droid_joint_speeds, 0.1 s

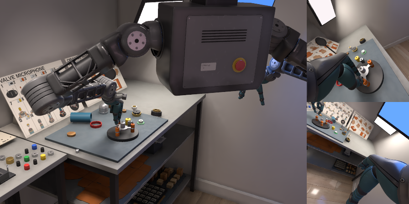R joints -50 46 37 127 74 -56 -30, 330 -418 168, 0 0 -100, 86 50 1, 96, tips 15 -12 123, 21 106 124, 4 106 125, -13 107 122. L joints -7 62 -29 127 33 -47 21, 384 231 103, 0 0 -100, -86 50 0, 3, tips 15 -32 124, 16 -57 126, 7 -44 67, -10 -41 59. Torso joints 503. Base. Camera -975 498 738, 89 -28 -37, -29 -96 3

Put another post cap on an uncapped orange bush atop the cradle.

[0.00, 0.00, 0.00, 0.00, 0.00, 0.00, 0.00, 0.00, 0.000, 0.000, 0.000, 0.000, 0.000, 0.000, 0.000, 0.000, 0.000, 0.000, 0.000, 0.000, 0.09, -0.06, -0.07, -0.04, 0.01, -0.13, -0.05, 1.00, 0.000, 0.000, 0.000, 0.000, 0.000, 0.000, 0.000, 0.000, 0.000, 0.000, 0.000, 0.000, 0.000, 0.000, 0.000, 0.00]
